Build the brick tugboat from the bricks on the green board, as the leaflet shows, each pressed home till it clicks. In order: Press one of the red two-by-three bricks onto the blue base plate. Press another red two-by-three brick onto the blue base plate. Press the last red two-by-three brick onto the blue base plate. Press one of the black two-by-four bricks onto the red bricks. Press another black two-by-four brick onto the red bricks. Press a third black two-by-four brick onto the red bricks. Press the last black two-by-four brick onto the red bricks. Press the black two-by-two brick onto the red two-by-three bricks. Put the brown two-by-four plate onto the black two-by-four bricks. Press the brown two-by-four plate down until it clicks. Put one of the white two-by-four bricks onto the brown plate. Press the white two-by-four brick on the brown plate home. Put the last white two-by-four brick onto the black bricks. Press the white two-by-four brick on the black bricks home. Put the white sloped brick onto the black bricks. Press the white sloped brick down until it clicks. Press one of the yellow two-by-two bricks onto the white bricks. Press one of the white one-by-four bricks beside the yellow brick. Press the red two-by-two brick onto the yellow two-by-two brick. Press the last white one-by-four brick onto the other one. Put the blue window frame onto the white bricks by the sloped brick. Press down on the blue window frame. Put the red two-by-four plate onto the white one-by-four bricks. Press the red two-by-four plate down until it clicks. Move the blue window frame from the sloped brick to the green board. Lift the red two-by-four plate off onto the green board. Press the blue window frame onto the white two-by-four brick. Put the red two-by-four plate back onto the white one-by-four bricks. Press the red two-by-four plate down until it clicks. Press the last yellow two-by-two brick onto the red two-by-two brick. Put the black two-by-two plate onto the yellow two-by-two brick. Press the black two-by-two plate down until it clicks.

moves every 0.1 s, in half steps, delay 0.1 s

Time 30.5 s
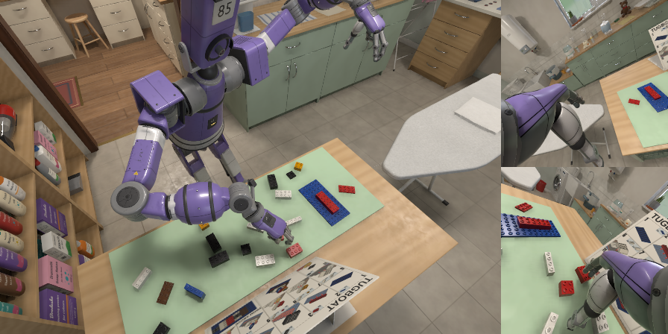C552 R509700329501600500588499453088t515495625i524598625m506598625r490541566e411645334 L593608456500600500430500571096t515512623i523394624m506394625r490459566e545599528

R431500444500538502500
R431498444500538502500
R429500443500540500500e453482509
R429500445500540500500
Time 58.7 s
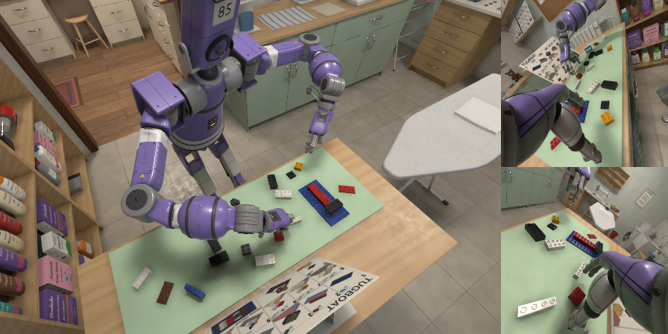C552 R509698334500600500588500547088t515495625i524598626m507598625r490540566e417648334 L558683422500600500539501592088t515505625i523402626m506402625r490460566e560633516

R400506458
R397506457500504502500
R400506458
R400506458
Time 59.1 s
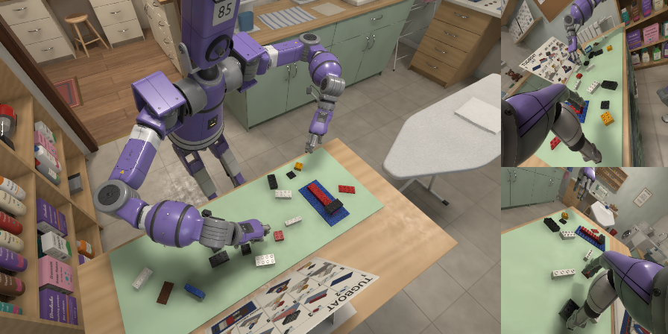C552 R488699326500600500589500545088t515495625i524598626m507598625r490540566e400645337 L558683422500600500539501592088t515505625i523402626m506402625r490460566e560633516

R404506459500502500500
R411504462
R429504470
R450502479500502502500
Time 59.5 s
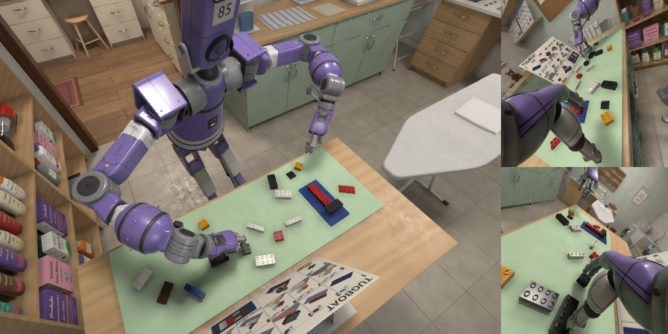C552 R470700318500600500590500544088t515495625i524598626m507598625r490540566e388641341 L558683422500600500539501592088t515505625i523402626m506402625r490460566e560633516

R472502488
hold
hold
hold
R500500500
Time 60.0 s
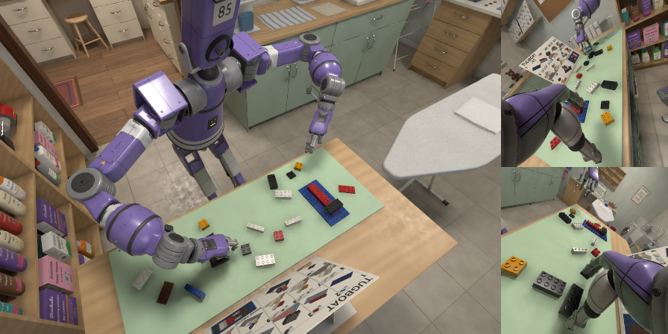C552 R467700317500600500590500543088t515495625i524598626m507598625r490540566e386640342 L558683422500600500539500592088t515505625i523402626m506402625r490460566e560633516

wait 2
R498520499t500504500i500496500m500495500
R497540497
R497550497502502500500t500504500i500497500m500495500e508508498
R498546499t500504500i500497500m500495500
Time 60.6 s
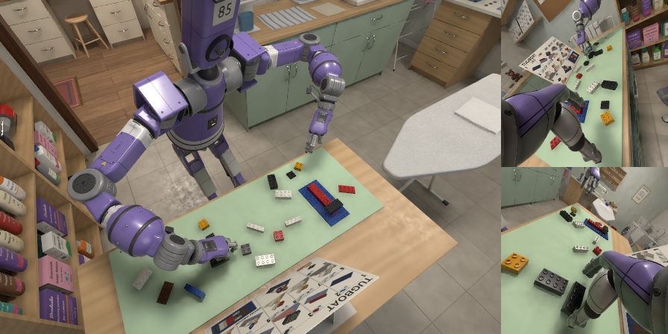C552 R466706316500600500590500543080t515499625i524594626m507594625r490540566e387642342 L558683422500600500539500592088t515505625i523402626m506402625r490460566e560633516

R500528498t500504500i500497500m500495500
Ri500497500m500495500
Rt500503500i500497500m500495500
Rt500503500i500497500m500495500
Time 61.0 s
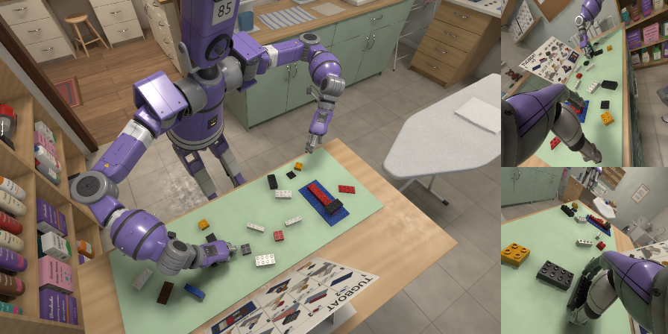C552 R466711316500600501591500542071t515503625i524591626m507588625r490540566e388643342 L558683422500600500539500592088t515505625i523402626m506402625r490460566e560633516

Rt500503500i500497500m500495500
Rt500503500i500497500m500495500
Rt500503500i500496500m500495500
Rt499499500m500499500
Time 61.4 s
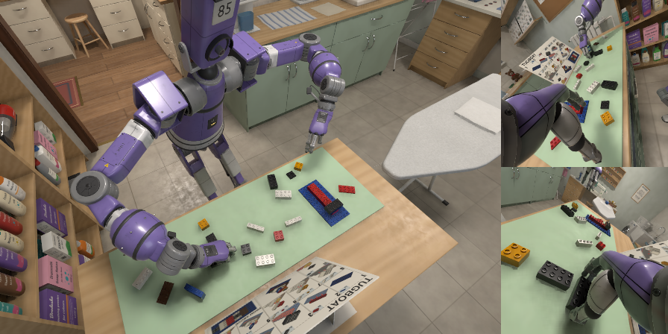C552 R466710316500600501591500542063t516506625i524586626m506582625r490540566e388643342 L558683422500600500539500592088t515505625i523402626m506402625r490460566e560633516

Ri500496500
Ri500496500m500501500
Rt500499500i500496500
Ri500495500
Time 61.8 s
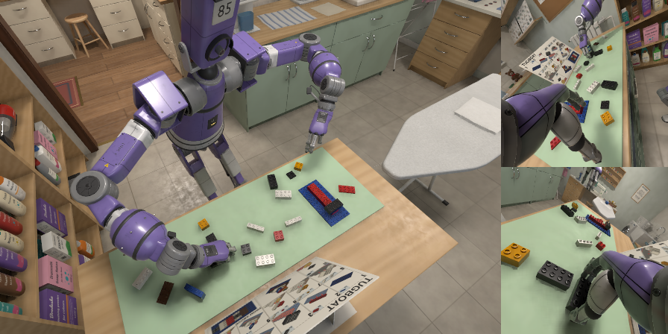C552 R466710316500600501591500542063t515505625i524582626m506583626r490540566e388642342 L558683422500600500539500592088t515505625i523402626m506402625r490460566e560633516

Ri500495500
Rt500505500i500498499m500497499
Rt501518499i499494499m500492498r500500498
Rt502530497i499489498m499487497r500500497
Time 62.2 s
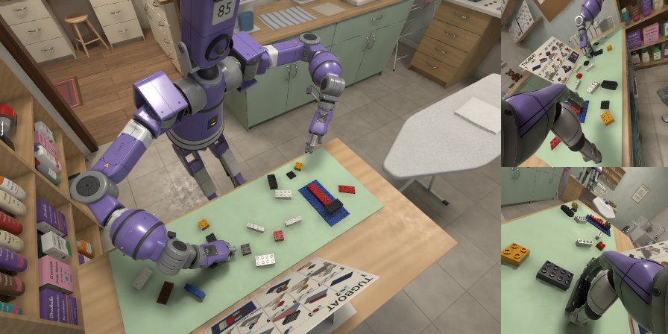C552 R466710316500600501591500542061t515504625i524580625m506581625r490540566e388642342 L558683422500600500539500592088t515505625i523402626m506402625r490460566e560633516

Rt502531496i499485498m499487497
Rt502532495i499482497m499484496r500500497
Rr500500497
R500498502i498482497
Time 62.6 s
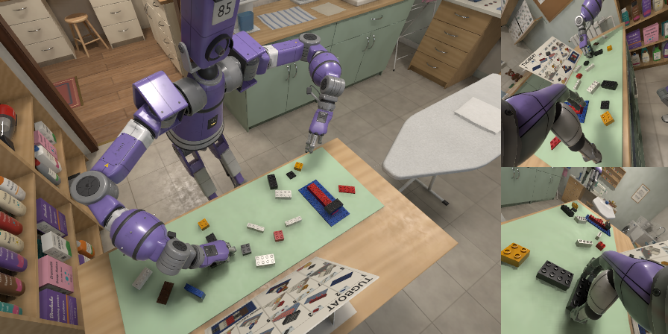C552 R466710316500600501591500542058t515507624i524580625m506580625r490540562e388642342 L558683422500600500539500592088t515505625i523402626m506402625r490460566e560633516

R502480501r500500497
R507460504
R535456518500498500500
R568470535r500501498
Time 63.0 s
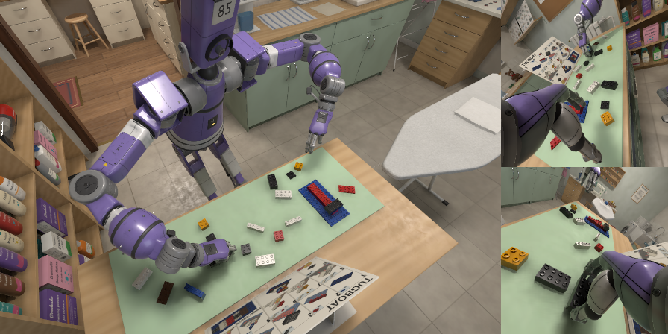C552 R467705317500600500591500542057t515507624i523580625m506580625r490540559e388641341 L558683422500600500539500592088t515505625i523402626m506402625r490460566e560633516

R591482546500496500500
R598488549
R598490551500496498500r500501499e565516478
R598490551
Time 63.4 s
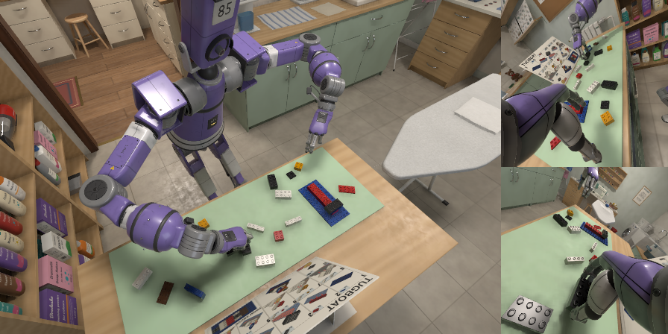C552 R485702326499600501590500544057t515507624i523580625m506580625r490541557e399645337 L558683422500600500539500592088t515505625i523402626m506402625r490460566e560633516

R601488552500496500500
R596490551
R599490553500496500500
R598490551
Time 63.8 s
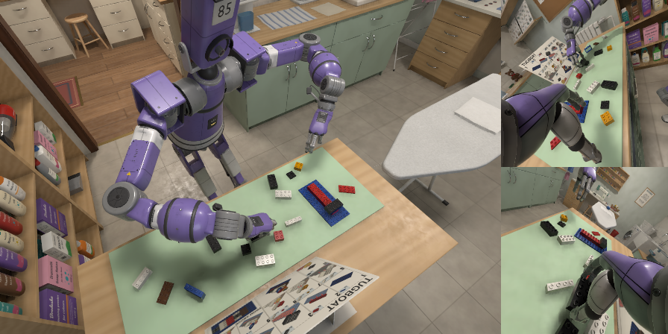C552 R506700336499600501589500546057t515507624i523580625m506580625r490542556e416649334 L558683422500600500539500592088t515505625i523402626m506402625r490460566e560633516

R596490549500498498500e588504498
R598490551500498498500e593500503
R596490549500496498500e593500509
R598490551t501531495r499501499e598500516
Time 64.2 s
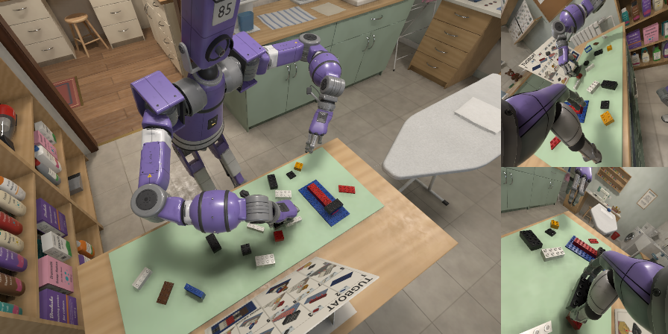C552 R526698347500600501588500548057t515507624i523580625m506580625r490542556e435649335 L558683422500600500539500592088t515505625i523402626m506402625r490460566e560633516

R598490551500498498500
R598490551500496498500
R596490549
R596490549498498500500
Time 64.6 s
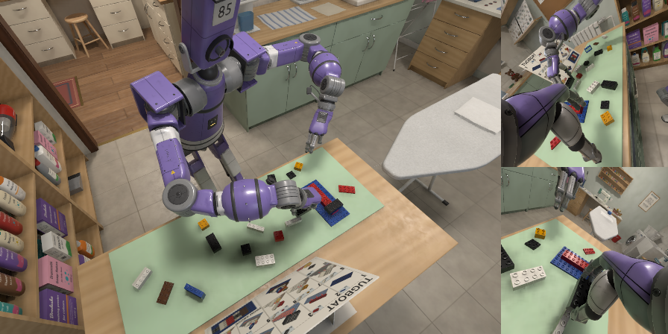C552 R546696357500600501586500551057t514507624i523579625m506580625r489543555e456649341 L558683422500600500539500592088t515505625i523402626m506402625r490460566e560633516

R594490550498498500500
R589492547500496498500
R566506536e564492546
R538520520
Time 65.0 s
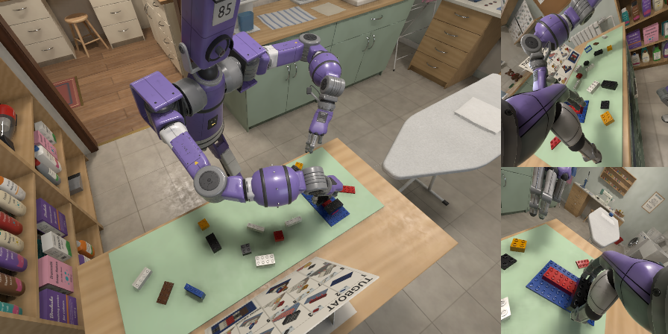C552 R564694367500600501585500553057t514507624i523579625m506580625r489543555e473647352 L558683422500600500539500592088t515505625i523402626m506402625r490460566e560633516

R516520506
hold
hold
hold
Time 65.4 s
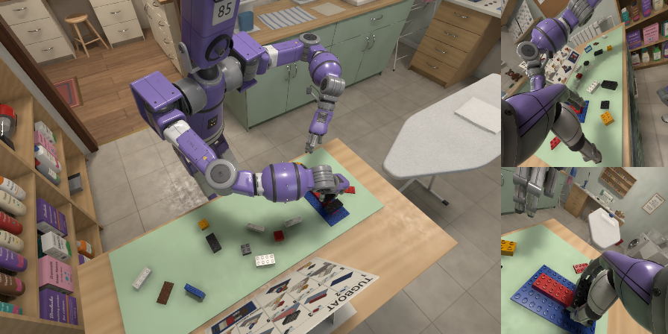C552 R568697368500600500585499552057t514507624i523579625m506580625r489543555e475648354 L558683422500600500539500592088t515505625i523402626m506402625r490460566e560633516

hold
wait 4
R502506501
R504514501499500502500
R504522501
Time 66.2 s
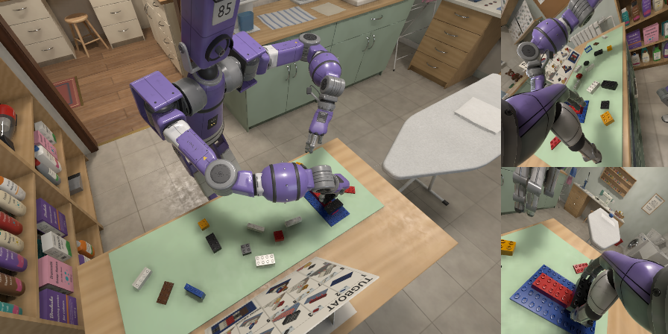C552 R568698369500600500585500552057t514507624i523579625m506580625r489543555e476648355 L558683422500600500539500592088t515505625i523402626m506402625r490460566e560633516

R502526500
R501524498
R503516497
R503508497
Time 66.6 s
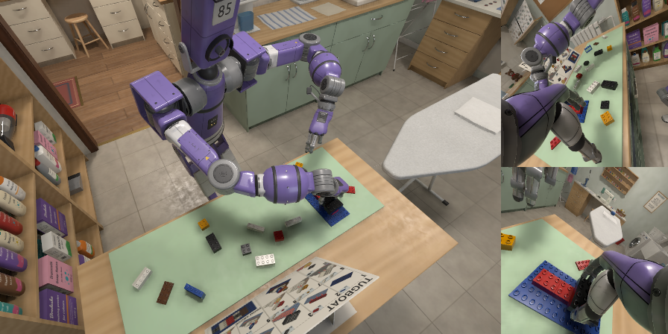C552 R569703368499600500585501552057t514507624i523579625m506580625r489543555e477650356 L558683422500600500539500592088t515505625i523402626m506402625r490460566e560633516

hold
R495502497
R491500496
R493500496
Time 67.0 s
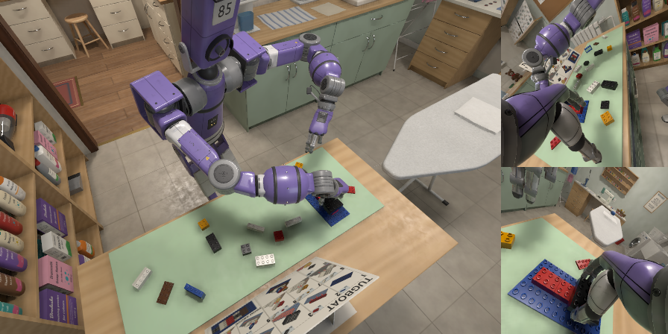C552 R568703368499600500585501552057t514507624i523579625m506580625r489543555e476651356 L558683422500600500539500592088t515505625i523402626m506402625r490460566e560633516

hold
R502500501
R505502503
R504508501
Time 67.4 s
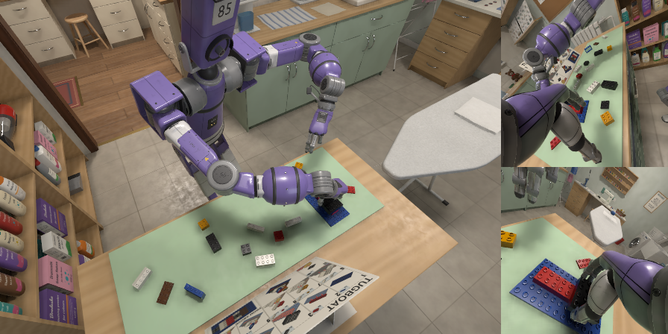C552 R568703368499600500585501552057t514507624i523579625m506580625r489543555e476651356 L558683422500600500539500592088t515505625i523402626m506402625r490460566e560633516

R500512502
R500518502
R500524500
R500524500t502533495i499484497m501486497
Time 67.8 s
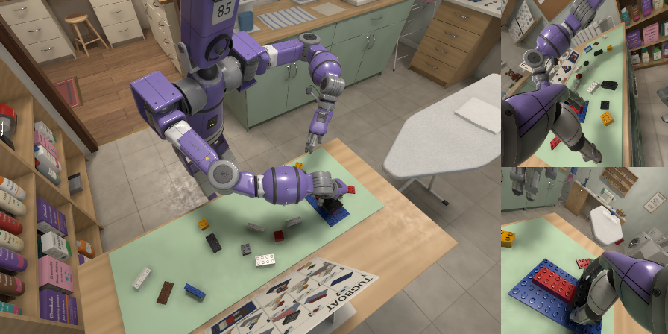C552 R568705368500600500585500552057t514506624i523578625m506578624r489543555e476651357 L558683422500600500539500592088t515505625i523402626m506402625r490460566e560633516

R498518500
R498510500
R498502500
R498502500
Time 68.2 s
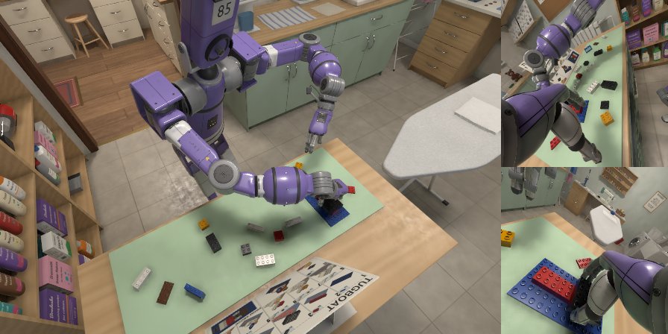C552 R568704368499600500585501552057t514506624i524578625m507578624r489543555e476651357 L558683422500600500539500592088t515505625i523402626m506402625r490460566e560633516

hold
hold
R498502500t501517499i499492499m500493499
R498500500t500499500i500499500m500499500
Ri500501500m500501500
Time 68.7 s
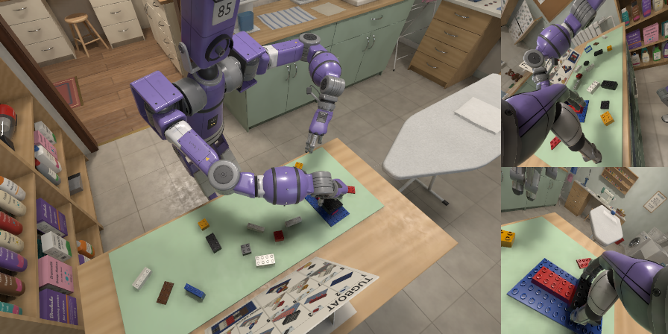C552 R568704368499600500585501552059t514505624i524579625m507579625r489543555e476651356 L558683422500600500539500592088t515505625i523402626m506402625r490460566e560633516

R500498500t500499500i500502500m500501500
Rt500499500i500502500m500502500
R500492500t500498500i500503500m500503500
R500474500t501493500i500511500m500511500r500498504
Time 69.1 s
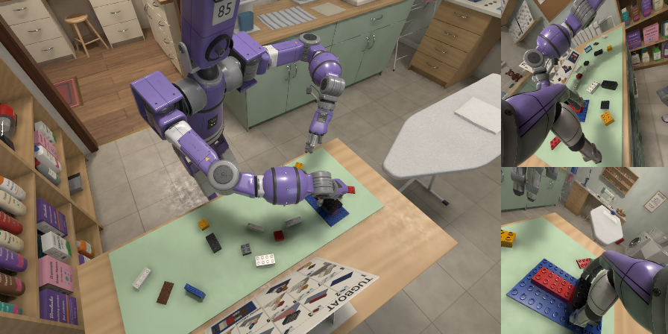C552 R568703368499600500585501552066t514501624i524582625m507582625r489543555e476651356 L558683422500600500539500592088t515505625i523402626m506402625r490460566e560633516

R493456496500496500500t501490500i500514500m500516500r501497506
R464456486500484500500t501493500i500512500m499514500r501498508e472480468
R435472476500472500500t500499500i500508500e450490454
R413488469500464500500r500500504
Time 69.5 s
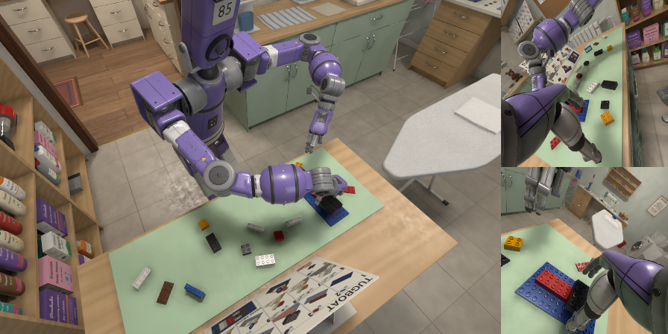C552 R562696366500600499580501561089t515493624i524597625m506598625r490540563e471648350 L558683422500600500539501592088t515505625i523402626m506402625r490460566e560633516

R406496467502460500500
R406502467502460501500r500500502
R404504467500460502500 L498500499
R406502469500460502500 L487496491500494500500
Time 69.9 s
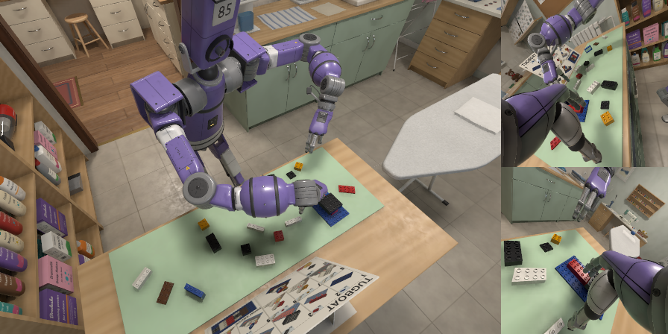C552 R543696359500600500560500580088t515495624i524598625m506598625r490540566e458650343 L558683422500600500539500592088t515505625i523402626m506402625r490460566e560633516

R402504468500458502500e443500475 L471494480500488498500
R404504467502458501500e445496478 L447510465500478498500
R401504466500458502500 L427530454500472500500
R403504465500460502500 L415542446500468502500
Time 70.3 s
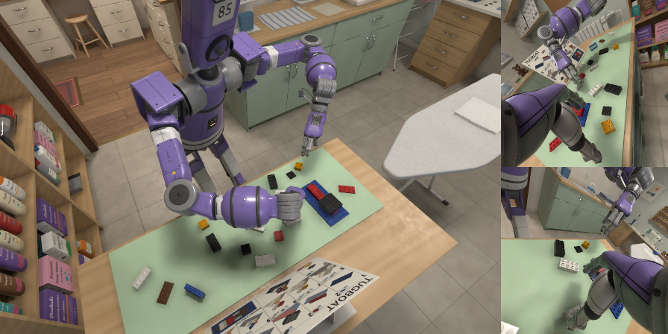C552 R521696352500600499531500595088t515495624i524598625m506598625r490540566e446650338 L546686415500600500524500597088t515505625i523402626m506402625r490460566e562635512

R406504467500460502500 L415542444500466500500
R404502467500460502500 L412542443500466500500e526542412
R401502466500458502500 L412542441498466500500e521552396
R403504465500458502500 L417540444498466500500
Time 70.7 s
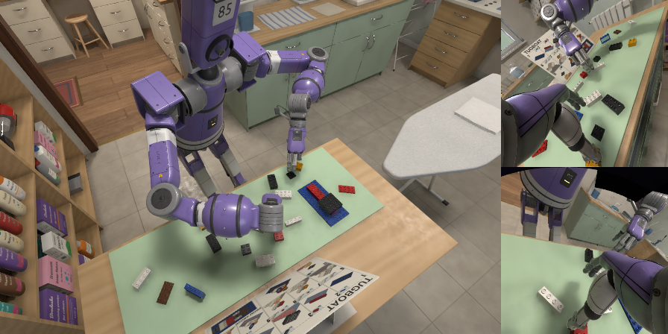C552 R504696346501600499508501600088t515495624i524598625m506598625r490540566e435650335 L531694405500600501504499600088t515505625i523402626m506402625r490460566e567643495

R404504467500458502500 L422538447498468500500
R406504467500460502500 L439530459498474499500
R404502467500460502500e445486495 L454522470500482498500
R402504468500460502500e445480495 L474512486500490500500
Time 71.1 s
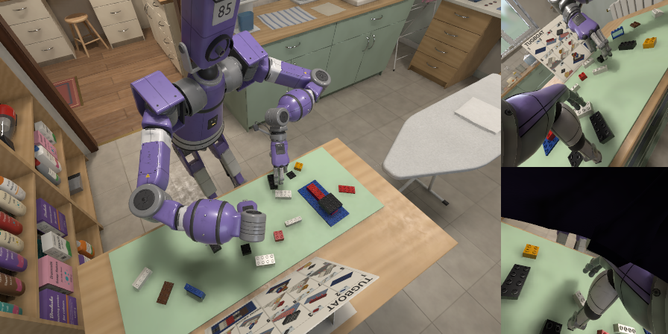C552 R485697339501600500479500598088t515495624i524598625m506598625r490540566e424648334 L518700396500600500485500599088t515505625i523402626m506402625r490460566e566656476

R404502467500460502500e446472496
R406502469500460502500e446470498 L500500500
R417502472500464502500e452468499
R437512478500474502500e466484502
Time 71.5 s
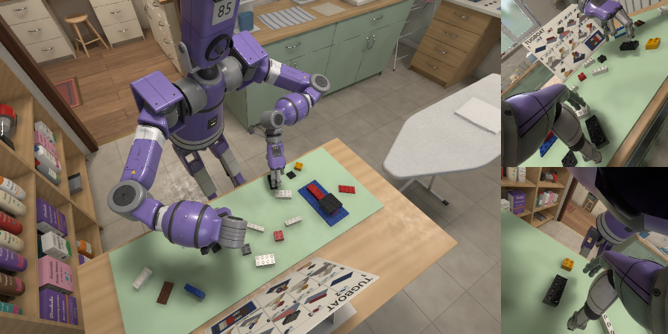C552 R466698333500600500454500589088t515495624i524598625m506598625r490540566e413642333 L516701395500600500483500599088t515505625i523402626m506402625r490460566e565657474

R457518485500482502500e478494503
R478516493
hold
R502500500500500500500
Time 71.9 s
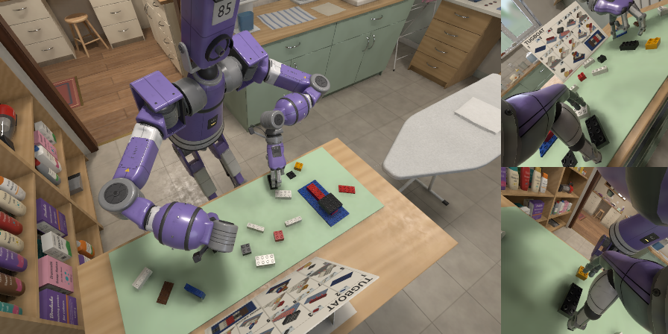C552 R460700331500600500447500585088t515495624i524598625m506598625r490540566e410641334 L517701395500600500484500599088t515505625i523402626m506402625r490460566e565657474

hold
R500500500 L500504500t500498500i500501500m500503500
L500520500t500496500i500503500m500505500
L500540500t500496500
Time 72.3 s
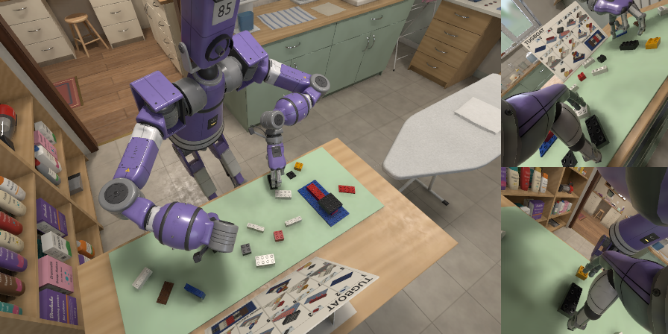C552 R460700331500600500446500584088t515495624i524598625m506598625r490540566e410641334 L517702395500600500484500599084t515503625i523403626m506404625r490460566e565657475

L500548500t500497500i501503500
L500544500t500499500i500499500m500501500e493516504
L500526500t500493501i500502500m500504500r500500499
L500510500t500501500i500499500m500501500r500500501
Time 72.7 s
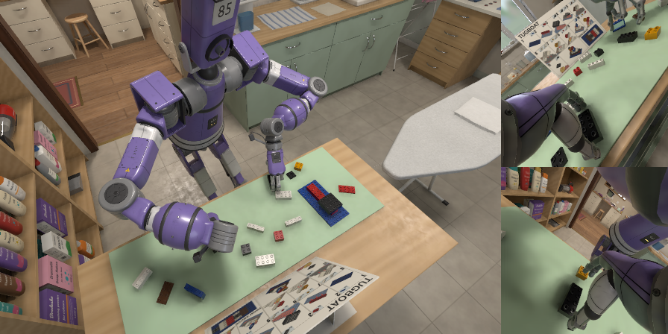C552 R460700331500600500446500584088t515495624i524598625m506598625r490540566e410642334 L517710395500600500484500599078t515499625i523405626m506408625r490460565e564661476

L500502500t500496500i500502500m500502500r500500499
Lt500491500i500504500m500504500r500500497
Lt501486500i500507500m500507499r500500497
Lt501478498i499512500m500512498r500500497
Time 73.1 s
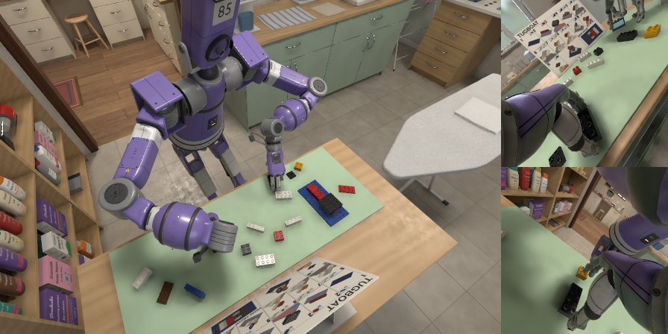C552 R460700331500600500447500584088t515495624i524598625m506598625r490540566e410642334 L517711395500600500484500599064t515490625i523410626m506412625r490460563e564661476

Lt501474496i499515500m500515498r500500497
Lt501476496m500515498
Lt501473494i500516498m500519497r500500497
Lr500499497
